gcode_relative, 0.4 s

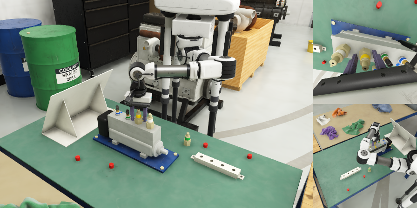R 679 -123 180, -1 0 -100, 14 -99 0, 44. Base. Camera 1612 250 809, -83 -26 -48, -30 95 1

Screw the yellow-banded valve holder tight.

G91 G1 X0.2 Y0.3 Z0.0 A0.0 B0.0 C0.1 S0.3
